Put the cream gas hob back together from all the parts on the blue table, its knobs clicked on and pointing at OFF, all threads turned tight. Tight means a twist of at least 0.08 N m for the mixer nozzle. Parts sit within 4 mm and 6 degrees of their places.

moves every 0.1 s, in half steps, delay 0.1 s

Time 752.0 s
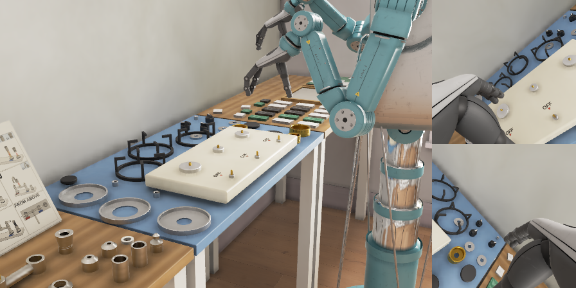C519 R552575734500600500408500538096t515488623i521606624m504606625e633568739 L537589617500600500592500462096t515512623i521394624m504394625e585596570

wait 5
Le519508530
Le530512548
Le528508543
Le518504529
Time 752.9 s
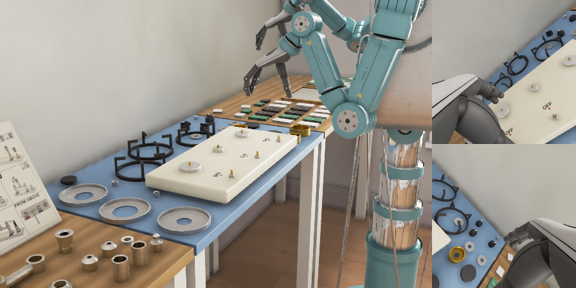C519 R552576734500600500408500538096t515488623i521606624m504606625e633568740 L537589617500600500592500462096t515512623i521394624m504394625e588598575

hold
Le505502512
hold
hold
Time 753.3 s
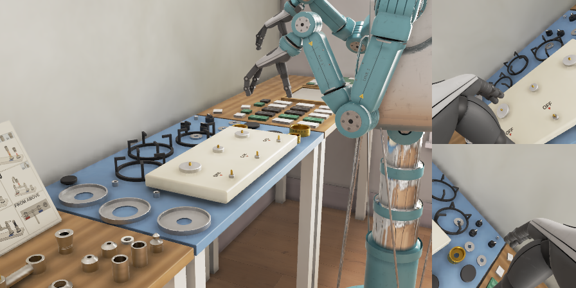C519 R552575734500600500408500538096t515488623i521606624m504606625e633569740 L537589617500600500592500462096t515512623i521394624m504394625e591598580

hold
hold
L498502499
L494508492498500499500
L486516477497498497500e497502473
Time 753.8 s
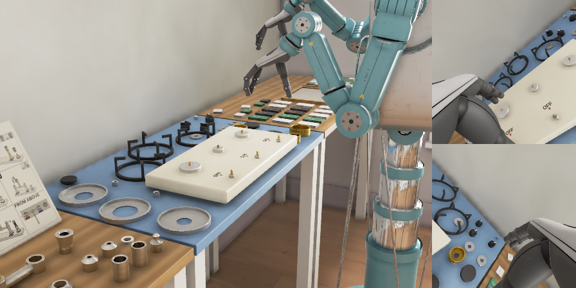C519 R552575734500600500408500538096t515488623i521606624m504606625e633569740 L537589617500600500592500462096t515512623i521394624m504394625e591598580

L477526459494498498500e491502452
L471536442493496496500e490500433
L462540427491494495500e487496417
L456538411492492493500e485488405
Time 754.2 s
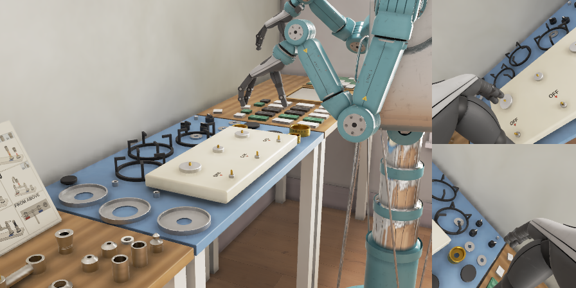C519 R552575734500600500408500538096t515488623i521606624m504606625e633569740 L532595608503600495593496464096t515512623i521394624m504394625e589599571

L453532395492490493500e484480393
L451520383494488495500e484468385
L449506376495488496500e483456382
L449488376498486499500e485444383
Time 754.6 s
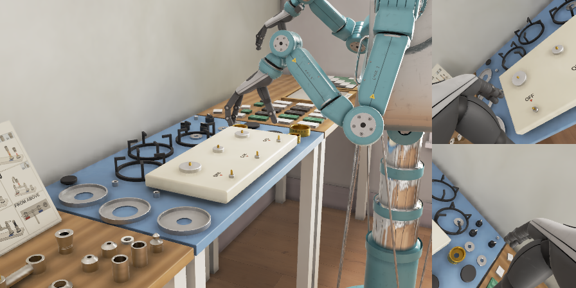C519 R552575734500600500408500538096t515488623i521606624m504606625e633569740 L522601585508599491595490471096t515512623i521394624m504394625e586595549

L451468380502486501500e485436389
L453450390503486503500e485428399
L457436404505488507500e487422412
L461426420506490508500e489420424
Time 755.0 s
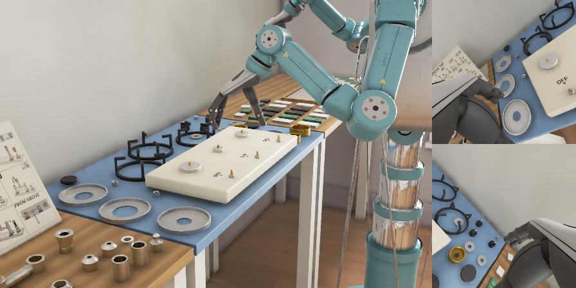C519 R552575734500600500408500538096t515488623i521606624m504606625e633569740 L510592558507600494598492481096t515512623i521394624m504394625e582577522

L466424439506492508500e487424438
L471426454506494508500e488432453
L477436469506496508500e492444464
L483450480505498507500e494458476
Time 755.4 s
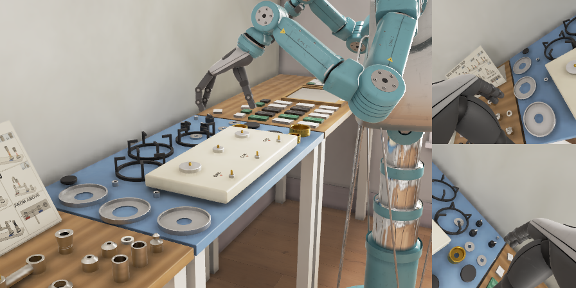C519 R552575734500600500408500538096t515488623i521606624m504606625e633569740 L504578549502600498599497485096t515512623i521394624m504394625e580566512

L491468489e495472485
L497484495502500501500
hold
hold
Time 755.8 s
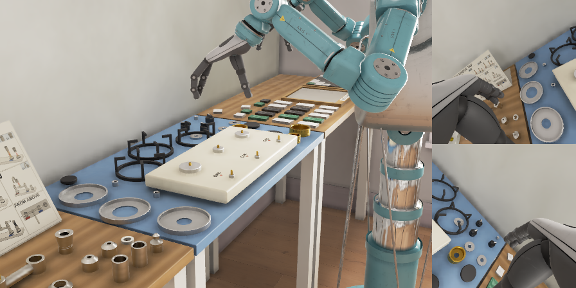C519 R552575734500600500408500538096t515488623i521606624m504606625e633569740 L503572547500600500599500486096t515512623i521394624m504394625e579559509

hold
R500502500
R500506500
R500512500e499512502 Le496504499
R500516500e496520502 L500498500e491508498
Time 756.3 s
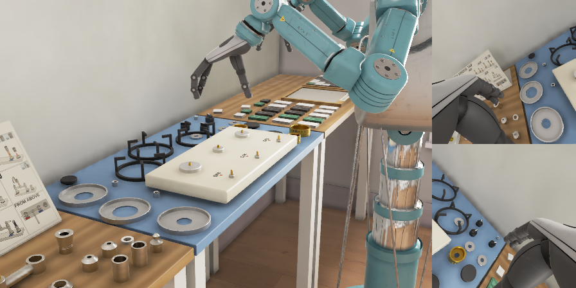C519 R552576734500600500408500538096t515488623i521606624m504606625e633569740 L503572547500600500599500486096t515512623i521394624m504394625e579560509

R500520500e496524502 Le489510498
R499524502e497526503 Le489510498
R500530500e497530503 Le487514497
R500534500e497536503 Le486514498
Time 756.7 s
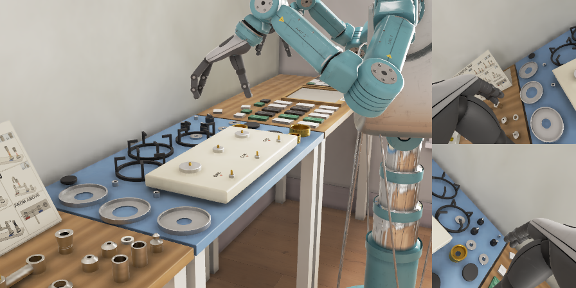C519 R552581735500600500408500538096t515488623i521606624m504606625e632574740 L503572547500600500599500486096t515512623i521394624m504394625e578562508

R500536500e496538502 Le484516497
R500540500e497542503 Le484516497
R500542500e496544505 L500498500e481516497
R500544500e496546505 Le481516497
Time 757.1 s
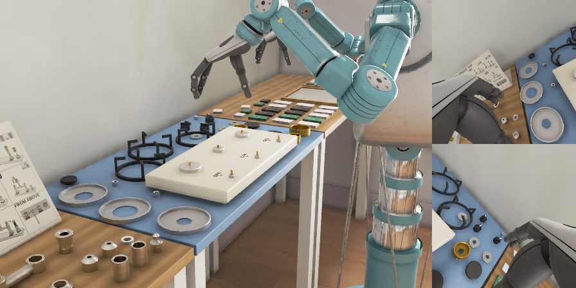C519 R552591734500600500408500538096t515488623i521606624m504606625e632584741 L503572547500600500599500486096t515512623i521394624m504394625e573566508

R500544500e496546505 Le481514497
R500546500e496546505 Le484514497
R500546500e496546505 Le484514497
R500544500e496546505 Le483514498
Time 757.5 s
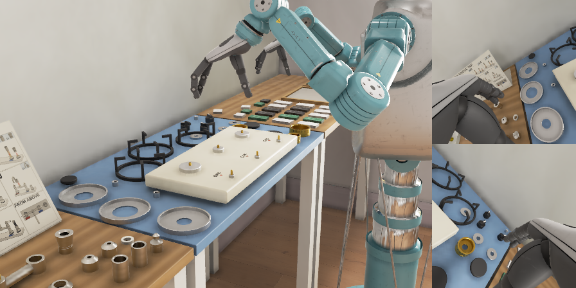C519 R552599734500600500408500538096t515488623i521606624m504606625e632592741 L503572547500600500599500486096t515512623i521394624m504394625e571568507

R500542500e496546505 Le484512500
R500542500e495544506 L500500500e486512498
R500540500e493544508 Le486512498
R500536500e493540505 Le487510499
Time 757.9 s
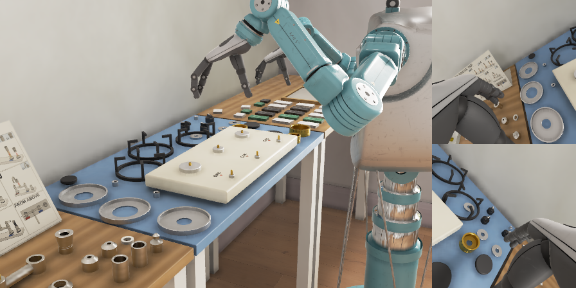C519 R552609734500600500408500538096t515488623i521606624m504606625e631604743 L503572547500600500599500486096t515512623i521394624m504394625e566572507

R500532500e495534503 Le490508499
R500528500e497528503 L500500500e493506499
R500524500e497524503 Le494508500
R500520500e497520503 Le494506500
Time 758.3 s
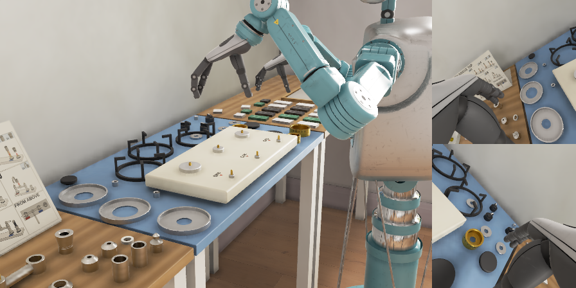C519 R552615734500600500408500538096t515488623i521606624m504606625e630609743 L503572547500600500599500486096t515512623i521394624m504394625e565573507

R500514500e497516503 L500502500
R500510500e500510503 L500502500
R500504500e500504503
hold
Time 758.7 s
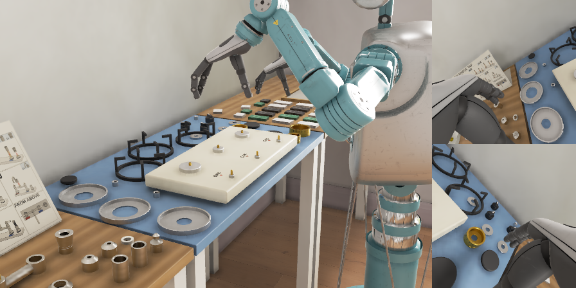C519 R552617734500600500408500538096t515488623i521606624m504606625e630612744 L503572547500600500599500486096t515512623i521394624m504394625e564574507

hold
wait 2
Ri498500500m500487500
Ri496500500m500461491
Ri495500500m501444468
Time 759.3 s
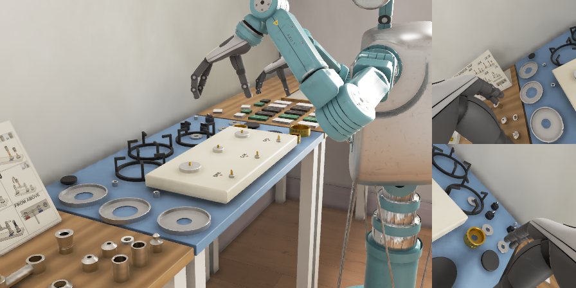C519 R552617734500600500408500538094t515488623i519605624m504589624e630613744 L503572547500600500599500486096t515512623i521394624m504394625e564574507

Rm502455454
Ri498500500m502478461
hold
Rm500499493
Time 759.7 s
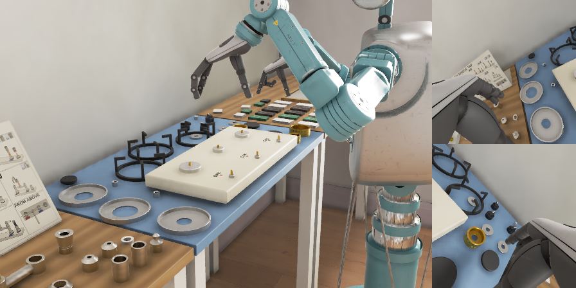C519 R552617734500600500408500538072t515488623i516605624m506544578e630613744 L503572547500600500599500486096t515512623i521394624m504394625e564574507

hold
Rm500500499e506490508
Re517466526
Re525444541
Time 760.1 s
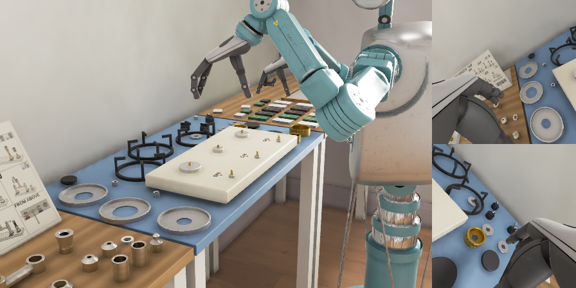C519 R552617734500600500408500538072t515488623i516605624m506544574e631610747 L503572547500600500599500486096t515512623i521394624m504394625e564574507

Re527436545
Re524434539
Re522434533
Re519436527
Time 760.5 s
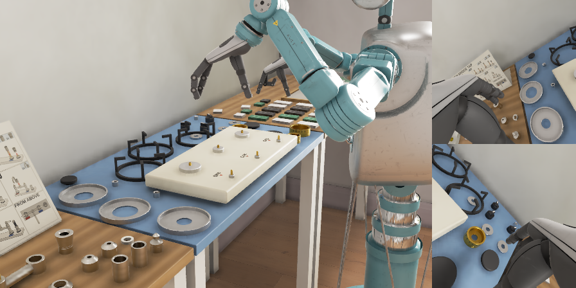C519 R552617734500600500408500538072t515488623i516605624m506544574e636596755 L502572547500600500599500486096t515512623i521394624m504394625e564574507

Re514440523
R500500500e513444519
Re509448514
Re506450511
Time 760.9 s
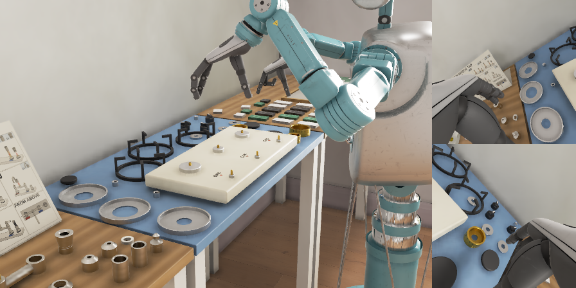C519 R552617734500600500408500538072t515488623i516605624m506544574e638584759 L502572547500600500599500486096t515512623i521394624m504394625e564574507

Re505454510
Re505464507
hold
hold
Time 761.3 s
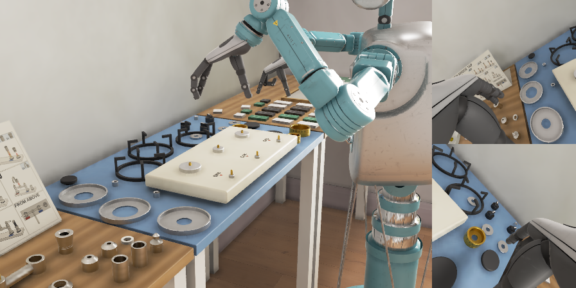C519 R552617734500600500408500538072t515488623i516605624m506544574e639577760 L502572547500600500599500486096t515512623i521394624m504394625e564574507

hold
hold
R491508508500498500500t500503501i500497501
R479520518500494500500t500509501i500492501
R462534531500490500500t500511501i500489501
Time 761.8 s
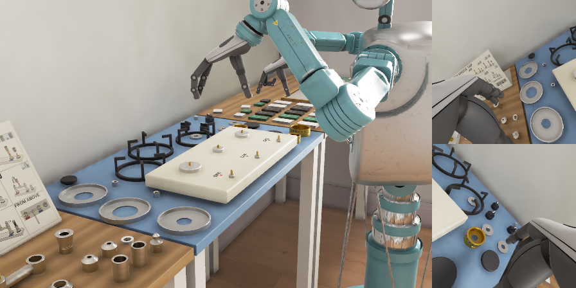C519 R552618735500600500407500538071t515488623i516605624m506544574e639577760 L503572547500600500599500486096t515512623i521394624m504394625e564574507

R450546542500486500500t500512500i500488499
R434556554500480500500t500510497i500487491
R424566563500478500500t500510492i500493494
R420572568502478501500t500505493i500496493
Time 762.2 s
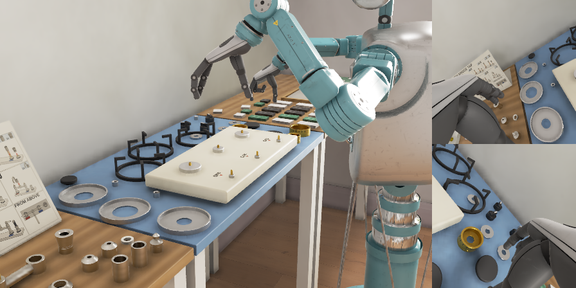C519 R542627743501600500404501528048t515503624i516588623m506544574e634581759 L503572547500600500599500486096t515512623i521394624m504394625e564574507

R420574568502476501500t499502495
R425566562500478503500t500502499i500498499e427522474
R434556554500482503500t497501498i499500499
R450542542502486501500t500501497
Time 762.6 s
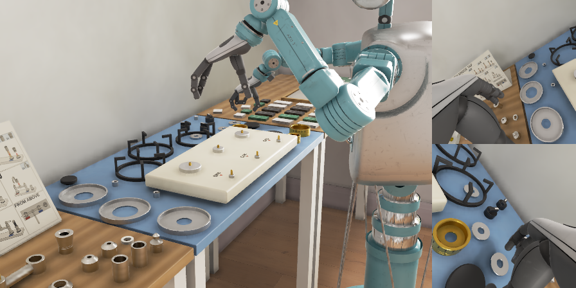C519 R525642757501600499401501512039t515509617i516583616m506544574e621587755 L503572547500600500599500486096t515512623i521394624m504394625e564574507

R465532528502490501500
R481516515
hold
hold
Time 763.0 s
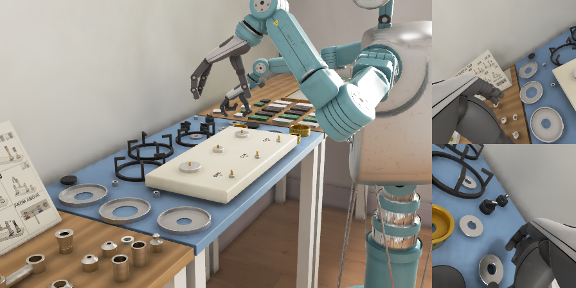C519 R517648763500600500400500504038t515510614i515584615m506544574e611590749 L502572547500600500599500486096t515512623i521394624m504394625e564574507

hold
hold
R497516500
R497530500
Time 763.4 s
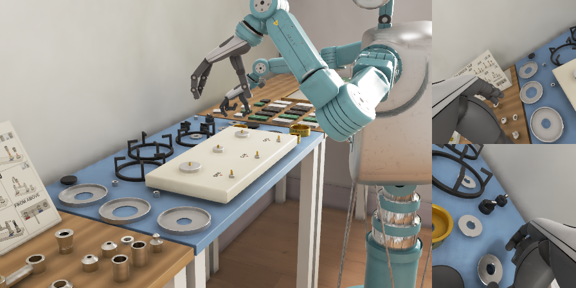C519 R517648764500600500400500505038t515510614i515584615m506544574e611590749 L503572547500600500599500486096t515512623i521394624m504394625e564574507

R498534499
R500528500
R500520500
R500516500
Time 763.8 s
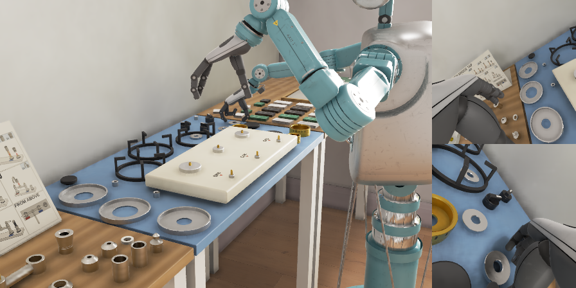C519 R517654764500600500400500505038t515510614i515584615m506544574e609593748 L503572547500600500599500486096t515512623i521394624m504394625e564574507

hold
R500504500
hold
Rt500500501
hold
Rt501505493i501495492
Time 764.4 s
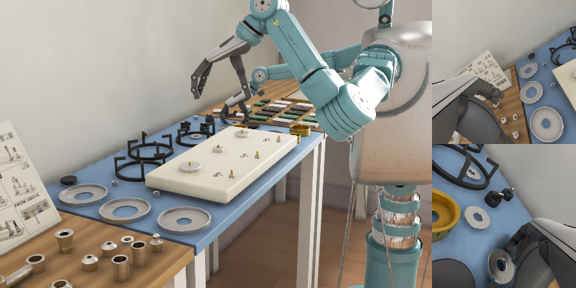C519 R517656763500600500400500505038t515510614i515583615m506544574e609593747 L503572547500600500599500486096t515512623i521394624m504394625e564574507

R502508501i501495493
R500508500t501504494i501496494
R500504500t501504497i501496498
Rt501505499i501496499
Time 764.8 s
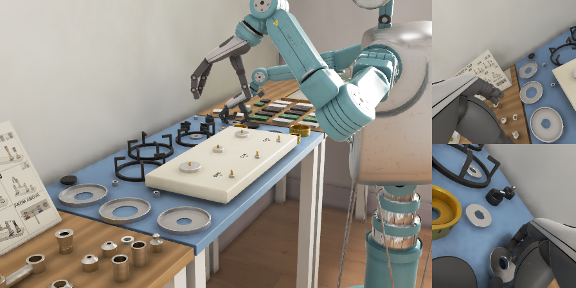C519 R517657764500600500400500505030t516516607i516578608m506544574e609594747 L503572547500600500599500486096t515512623i521394624m504394625e564574507

Ri500498500
Rt500501500m500500499
Rt499503500i500496499m500500497
hold
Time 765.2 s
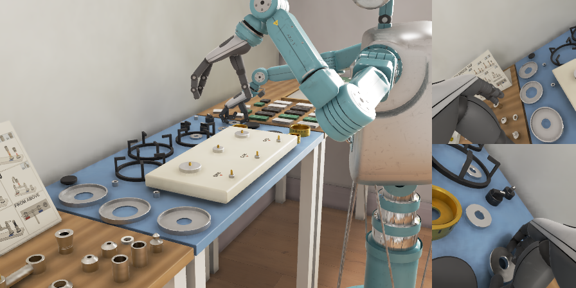C519 R517657764500600500400500505028t516518607i516577608m506544574e609594747 L503572547500600500599500486096t515512623i521394624m504394625e564574507

R500498500t500504499i501495499m500500497
R500494500m500500497
R500490500m500500497
R500486500t500504499m500500497
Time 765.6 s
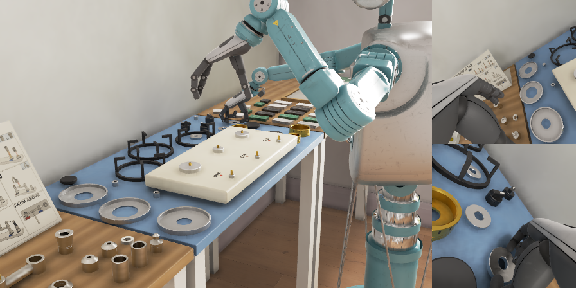C519 R517656763500600500400500505027t516518607i516576608m506544569e609593747 L503572547500600500599500486096t515512623i521394624m504394625e564574507

R500484500
R504478493500492500500m500500497
R510472477500480500500
R516466458500466500500m500500497
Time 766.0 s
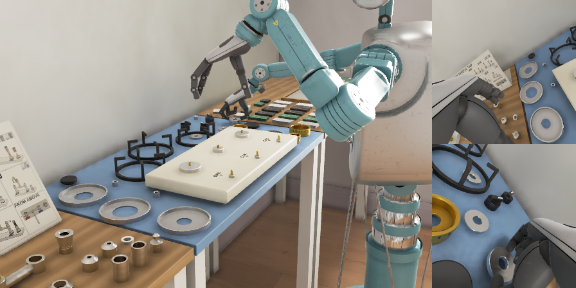C519 R517653762500600500400500501027t516518607i516576608m506544566e610592748 L502572547500600500599500486096t515512623i521394624m504394625e564574507

R522462442498454499500
R528462426498442499500
R532468414498432499500i500495498m500501498e511490509
R533474407500426500500
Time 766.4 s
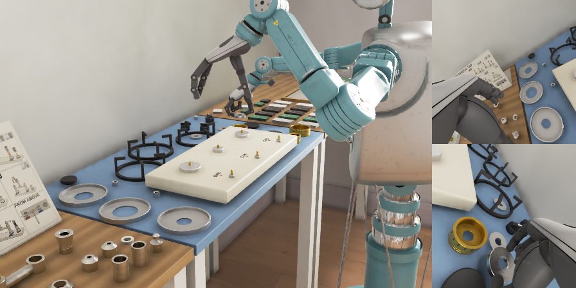C519 R522645749500600500406500466027t516518607i516576608m506544564e614591751 L503572547500600500599500486096t515512623i521394624m504394625e564574507

R535478406500424500500
R535480406498424499500
R535480406498424499500
R535482406498424499500
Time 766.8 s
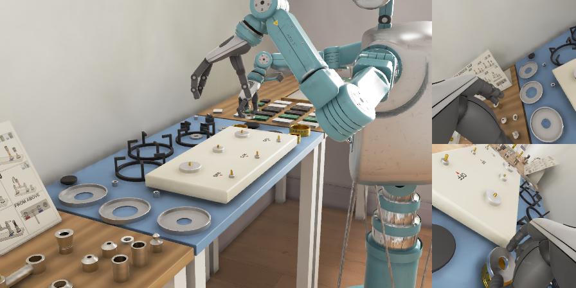C519 R530640730500600501437501422028t516518607i516576607m506545563e614590751 L503572547500600500599500486096t515512623i521394624m504394625e564574507

R534486403498424499500
R534488403498424499500e459496477
R535488406498424499500
R535486406498424499500
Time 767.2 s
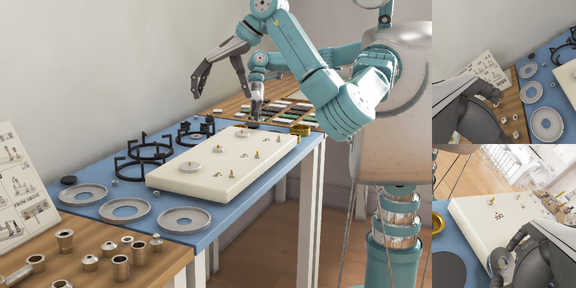C519 R537637710499600500488500401028t516518607i516576607m506545563e607590747 L503572547500600500599500486096t515512623i521394624m504394625e564574507

R535488406500424497500
R535488406501426498500
R533488407500426500500
R532494414498430499500e448498450
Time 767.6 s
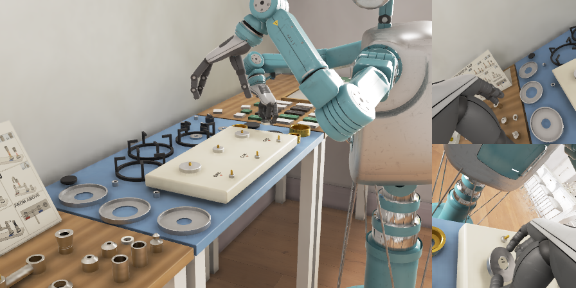C519 R544635690500600501541501409028t516518607i516576607m506545563e596591739 L502572547500600500599500486096t515512623i521394624m504394625e564574507

R530508423498438499500e454500449
R523514438500450500500
R517516454500464500500
R509512471500478500500
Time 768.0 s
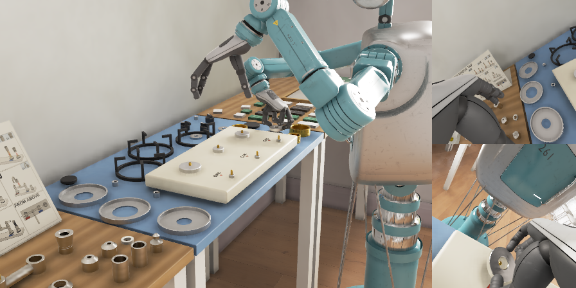C519 R550636675500600500575500434028t516518607i516576607m506545563e587591729 L503572547500600500599500486096t515512623i521394624m504394625e564574507

R505506488
hold
R500500500
hold
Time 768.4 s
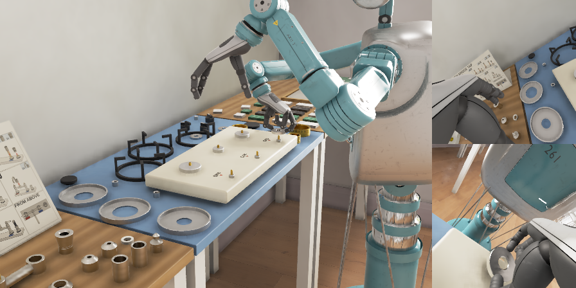C519 R551637672500600500579500439028t516518607i516576607m506545563e585592726 L503572547500600500599500486096t515512623i521394624m504394625e564574507

R500502500
R500512500
R500524500
R500526497
R498522499
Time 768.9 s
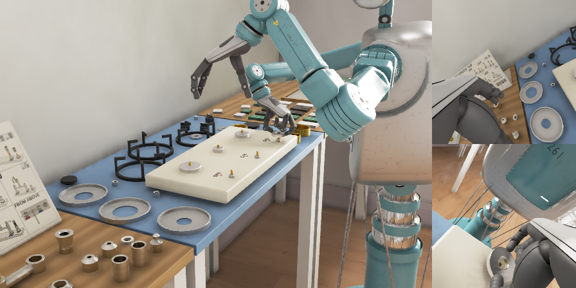C519 R551641672500600500579500439028t516518607i516576607m506545563e585593725 L503572547500600500599500486096t515512623i521394624m504394625e564574507

R500518500
R500516500
R500514500
R500512500
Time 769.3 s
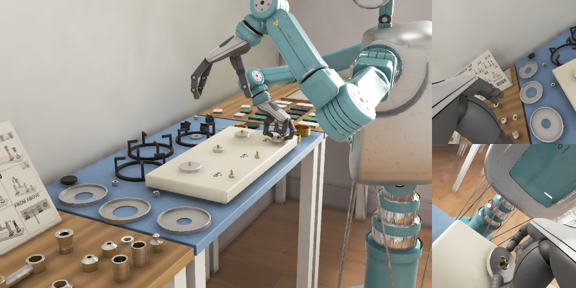C519 R551644672500600500579500439028t516518607i516576607m506545563e586595725 L503572547500600500599500486096t515512623i521394624m504394625e564574507

hold
hold
hold
Rt500502499i501497499
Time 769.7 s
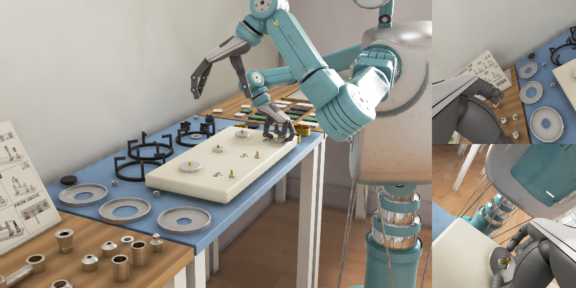C519 R551645672500600500579500439028t516518607i516576607m506545563e586596724 L503572547500600500599500486096t515512623i521394624m504394625e564574507

Rt499500500i500500501
Rt500499500i500501500
Rt500498501i500502500
Rt500497501i499503501
Rt499495504i499504505m500500502
Rt499494507i499505508m500499506
